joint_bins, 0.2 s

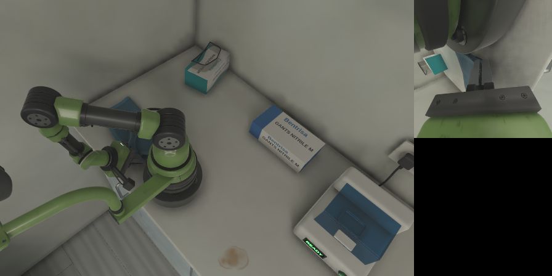R joints -50 66 128 -49 37 78, 118 47 28, -13 -68 -72, -13 73 -67, 2. Camera -308 221 809, 36 -42 -83, -69 -72 6

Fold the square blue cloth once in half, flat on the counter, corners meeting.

146 114 132 135 136 105 0
